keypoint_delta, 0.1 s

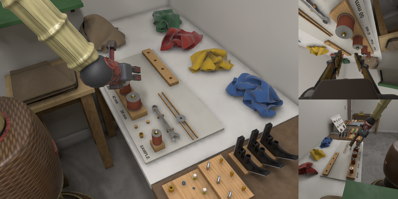R -111 573 728, 18 65 74, -98 13 12, 44. Base. Camera 705, -5 69 72, 100 7 0

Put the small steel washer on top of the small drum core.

R551483488485536473484538455 B500500500
